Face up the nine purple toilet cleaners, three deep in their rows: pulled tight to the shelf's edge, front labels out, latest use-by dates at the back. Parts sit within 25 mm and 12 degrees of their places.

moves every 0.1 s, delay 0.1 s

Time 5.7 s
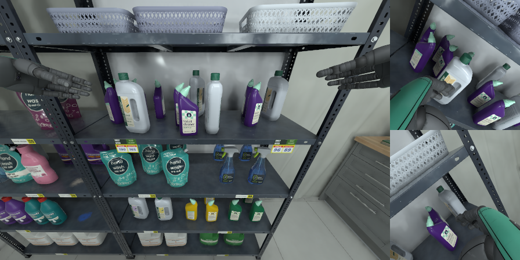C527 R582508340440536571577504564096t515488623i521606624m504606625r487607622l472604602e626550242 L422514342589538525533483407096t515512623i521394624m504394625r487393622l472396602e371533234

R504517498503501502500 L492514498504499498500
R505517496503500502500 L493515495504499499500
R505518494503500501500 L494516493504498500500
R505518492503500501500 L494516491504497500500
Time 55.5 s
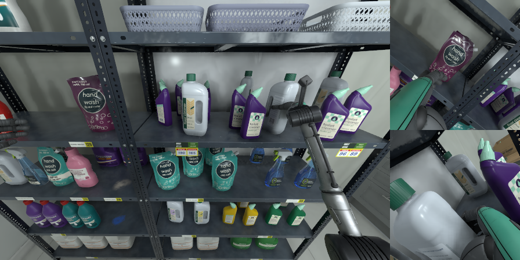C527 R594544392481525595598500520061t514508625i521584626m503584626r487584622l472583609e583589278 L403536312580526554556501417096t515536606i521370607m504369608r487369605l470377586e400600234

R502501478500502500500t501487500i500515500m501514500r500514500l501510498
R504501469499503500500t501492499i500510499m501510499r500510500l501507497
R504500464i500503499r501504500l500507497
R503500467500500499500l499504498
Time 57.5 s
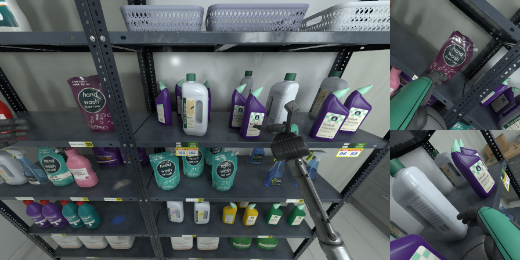C527 R574557369485525595599500516096t515483620i521610621m504611623r488612619l472609599e578603261 L403536312580526554556501417096t515536606i521370607m504369608r487369605l470377586e400600234

Rl499504498
hold
R499500500l499502498
R488500502499501500500l500499500
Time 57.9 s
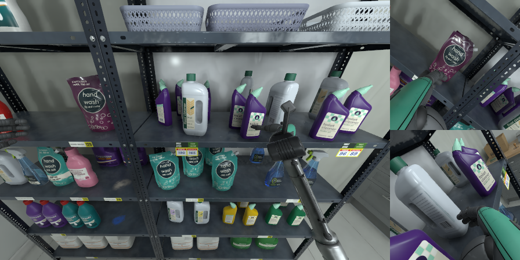C527 R572557369484525595599500516096t515483620i521610621m504611623r488612619l472610599e577603261 L403536312580526554556501417096t515536606i521370607m504369608r487369605l470377586e400600234

R477499505l500499501
R475499512500502500500
R478500519
R486500521
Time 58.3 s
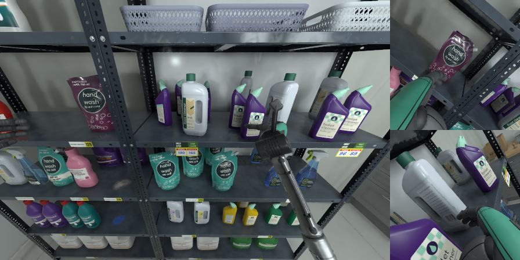C527 R565557371486526596599500514096t515483620i521611621m504611623r488612619l472609599e572603265 L403536312580526554556501417096t515536606i521370607m504369608r487369605l470377586e400600234

R494499518e497492513
R499499510
hold
hold
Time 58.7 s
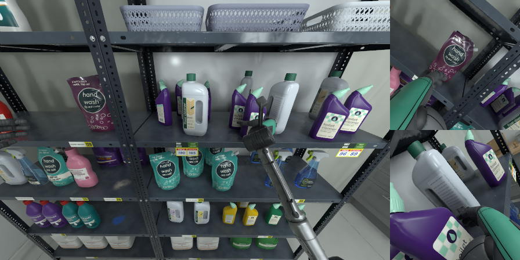C527 R561557378487526596599500514096t515483620i521611621m504611623r488612619l472609599e569600271 L403536312580526554556501417096t515536606i521370607m504369608r487369605l470377586e400600233

hold
R500500501t500502501i500499501m500497501r500496502l500494504
R500500502499500499500t500507504i500493504m500492503r500491503l500490506
Rt500511504i500489504m500488502r500487502l500489506
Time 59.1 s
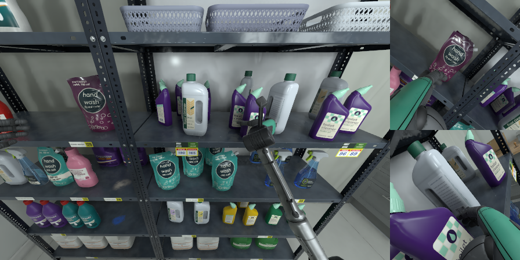C527 R561557379486526596599500514096t515483620i521611621m504611623r488611619l472608600e569600271 L403536312580526554556501417096t515536606i521370607m504369608r487369605l470377586e400600234

R500500501t500511503i500487503m500489501r500489501l500492504
Rt500510501i500488501m500489500r500489500
Ri500492499m500488500r500488500l500499500
Rt500493498i500492499m500494500r500495500l501496502
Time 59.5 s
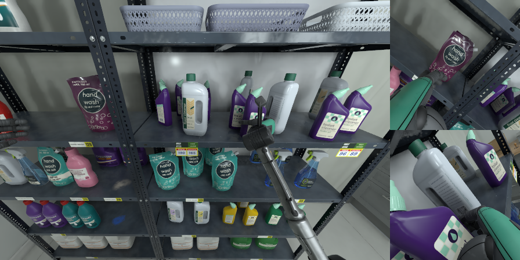C527 R561557379487527595599500514086t515495624i521595626m504597625r488597622l472596606e569600271 L403536312580526554556501417096t515536606i521370607m504369608r487369605l470377586e400600234

Rt500499500i500501500m500500501r499500500l501495502
Rt500517502i500498501m500500501r500499500
Rt501531502i500491501m500494500r500497500l500497501
Rt501536499i500484500m500491499r500496500l500498501
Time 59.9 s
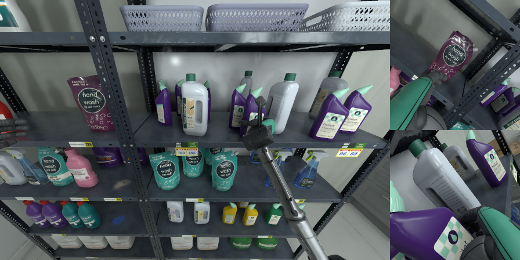C527 R561557379487527595599500514083t515495624i521593626m504593626r487592622l473592608e569600271 L403536312580526554556501417096t515536606i521370607m504369608r487369605l470377586e400600234

Rt501532499m500489499r500494500
hold
L502499500
R501497499r500494500 L509499504500504500500
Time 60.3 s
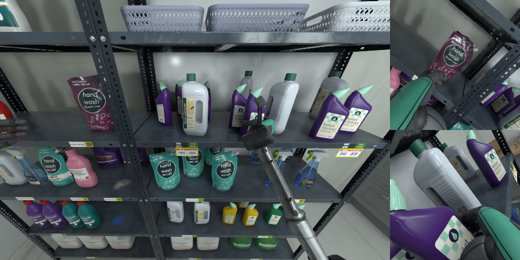C527 R561557379487527595599499514078t515499625i521591626m504592625r487592621l473590609e569600271 L403536312580526554556501417096t515536606i521370607m504369608r487369605l470377586e400600233

R500493499 L519498509500508500500
R494488496501497500500 L529498515500513500500
R485483490501493500500 L537499518500516500500
R474477483501489500500 L541500520500518500500
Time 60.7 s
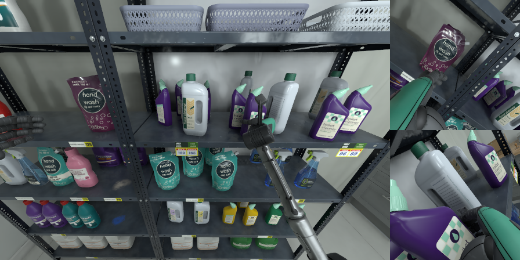C527 R560555378485527595599499515077t514499624i520591625m504592625r487592621l473590609e569600272 L410536316586526545546500411096t515536606i521370607m504369608r487369605l470377586e399599236

R466472478501486501500 L542500520500518500500
R461471476500484500500e497497506 L542499520500519500500
R460474475500483500500e503494508 L542499520500519499500
R458480475500482500500e506494506 L543500521500518499500
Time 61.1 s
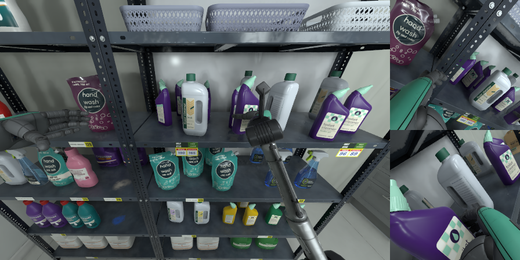C527 R546545370467526591594500534077t514499624i520591625m504592625r487592621l473590609e567599273 L429536323595526519520500402096t515536606i521370607m504369608r487369605l470377586e395595244

R457486474500481500500e506495504 L544500522500518500500
R456492473500480500500e502499500 L542500520500517500500
R455496473500480500500t503530499e498503498 L538500518500515500500
R453499473500480500500e494504498 L531499515500512500500
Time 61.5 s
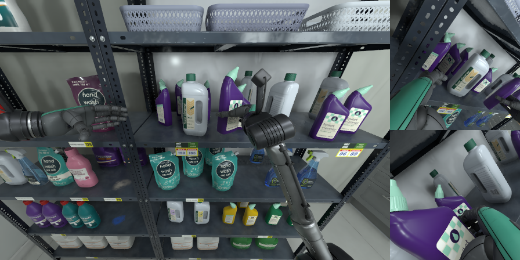C527 R527539359444526579582500558077t514499624i520591625m504592625r487592621l473590609e569597275 L447536331596526493492500400096t515536606i521370607m504369608r487369605l470377586e394590256

R454499474500481500500e494503499 L523499511500509500500
R454499474500481500500e501499502 L513500506500505500500
R454499474500480500500e505495505
R454499473500480500500e500496505
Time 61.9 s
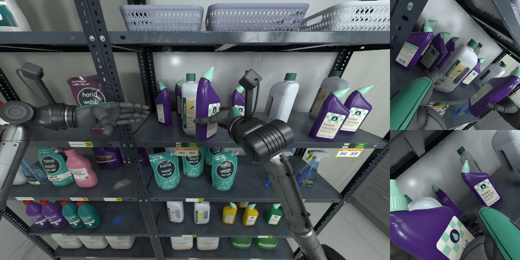C527 R506539347424526560562500578077t514499624i520591625m504592625r487592621l473590609e567598274 L458536336594526479478500402096t515536606i521370607m504369608r487369605l470377586e397587265

R455498474500481500500e494497505 L500499499
R457498476500482500500e501492509
R460499479500483500500e502491510
R468500483500486500500e498495508
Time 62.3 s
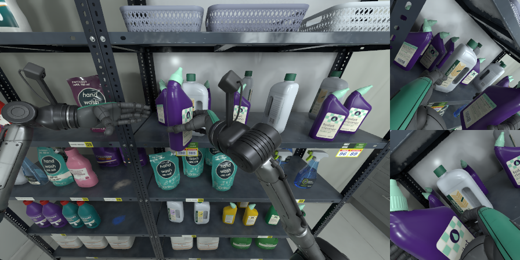C527 R486539336411526537538500593077t514499624i520591625m504592625r487592621l473590609e567596277 L458536336594526479478500402096t515536606i521370607m504369608r487369605l470377586e397587265

R476499487499489501500e494498505
R487499492499494501500
R496498496500498500500
hold
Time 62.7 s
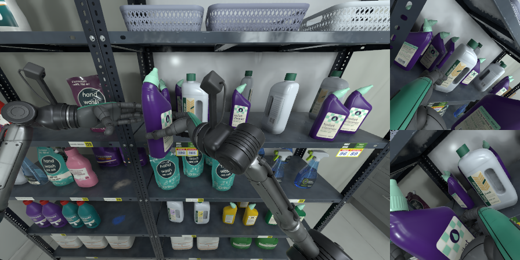C527 R475539329406525522523500597077t514499624i520591625m504592625r487592621l473590609e565594279 L458536336594526479478500402096t515536606i521370607m504369608r487369605l470377586e397587265

R501499500
hold
hold
R508505504500503500500 L489499494500496500500
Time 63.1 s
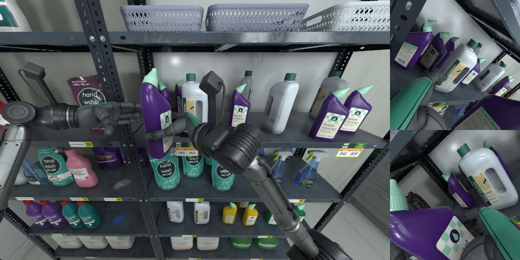C527 R475539329406526522522500597077t514499624i520591625m504592625r487592621l473590609e565594279 L458536336594526479478500402096t515536606i521370607m504369608r487369605l470377586e397587265

R518512509500507500500t504530499i500485500r501493501 L478499489500491500500
R528518513500511500500 L468499483500487500500
R534521516500514500500 L461499479500484500500e495512467
R539522520500516500500r501495500 L458499477500482500500
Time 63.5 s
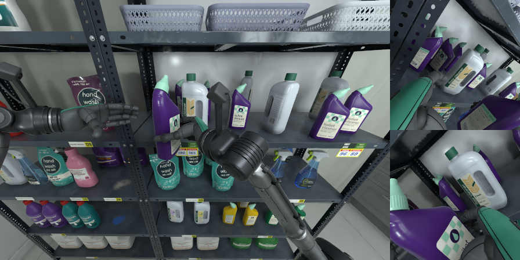C527 R482544333408526530531500595077t515499625i520591625m504592625r487592622l473590609e569597275 L449536333596526490490500401096t515536606i521370607m504369608r487369605l470377586e394589257

R542520522500518500500e518509479 L457499478500482500500
R545513522500519500500e515505484 L456500479500482500500
R546507521500519500500e511503489 L456500479500482500500
R546502520500519500500e507501493 L456499478500482500500
